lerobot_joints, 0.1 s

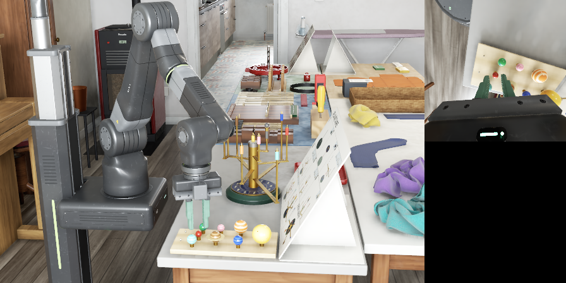R joints 48 40 83 0 57 22, 356 -427 838, 0 0 -100, 94 34 0, 26. Torso joints 354. Camera 566 -1750 1435, -12 95 -28, 99 12 -2
{"j1.pos": 48.0, "j2.pos": 39.7, "j3.pos": 82.7, "j4.pos": -0.2, "j5.pos": 57.5, "j6.pos": 22.1, "grip.pos": 23, "t1.pos": 354.3}

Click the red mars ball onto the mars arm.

{"j1.pos": 47.9, "j2.pos": 40.3, "j3.pos": 83.0, "j4.pos": -0.2, "j5.pos": 56.6, "j6.pos": 22.1, "grip.pos": 23, "t1.pos": 354.3}
